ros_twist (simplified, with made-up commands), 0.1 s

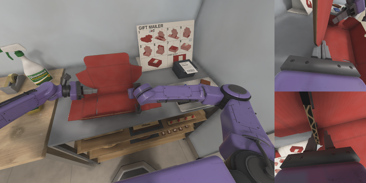R 528 -79 49, 70 12 -70, -7 99 11, 26. L 573 137 61, 16 -92 -37, -99 -13 -8, 6. Base. Head -12 51. Camera 125 -16 549, 61 -13 -78, -21 -98 0

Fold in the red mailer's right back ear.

right_twist: {linear: {x: -0.081, y: 0.004, z: -0.011}, angular: {x: 0.00, y: 0.00, z: 0.00}}
right_gripper: {position: 0.026}
left_twist: {linear: {x: 0.005, y: -0.003, z: 0.001}, angular: {x: 0.00, y: 0.00, z: 0.00}}
left_gripper: {position: 0.005}
cmd_vel: {linear: {x: 0.000, y: 0.000}, angular: {z: 0.00}}
head: {pan: 0.00, tilt: 0.00}
